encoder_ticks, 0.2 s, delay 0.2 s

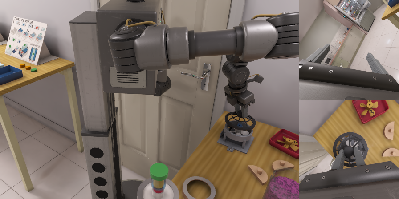R joints 100 8 -116 117 -58 -23 -15, 477 -34 142, 32 19 -93, 50 -87 0, 28. L joints 13 0 142 139 68 -9 -109, -279 237 212, -86 -50 -2, -15 30 -94, 110. Torso joints 838. Base. Camera 168 -881 679, -6 86 -51, 100 8 1
3191,2139,724,3382,1390,1786,1882,28,2200,2050,3667,3633,2819,1944,806,110,838,0,0,2048

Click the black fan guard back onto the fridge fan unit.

3182,2148,717,3385,1391,1775,1882,0,2200,2049,3667,3632,2819,1944,806,110,838,0,0,2048
